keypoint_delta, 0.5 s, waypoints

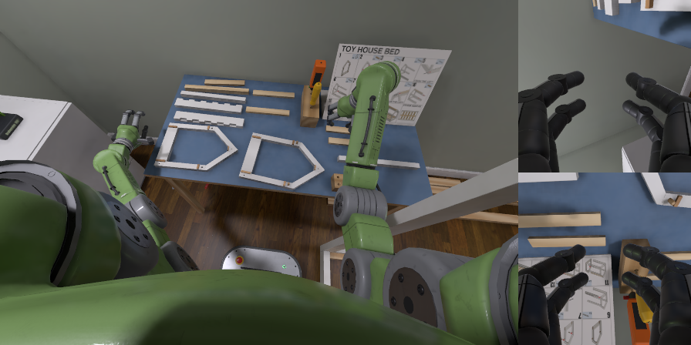R 295 586 497, 4 94 33, -99 0 13, 40, tips 19 -28 147, 18 28 146, -18 28 146, -18 -28 147. L -482 657 551, -6 31 95, -18 93 -31, 45, tips 18 30 147, 18 -31 147, -18 -31 147, -18 30 147. Base. Camera 764, 0 90 44, 100 0 0

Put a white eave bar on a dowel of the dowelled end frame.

R500523501496500501505500500t500500500i500500500m500501501r500499500 L500523500498504499500496502t500500499i500500500m500500500r500500500 B500500500
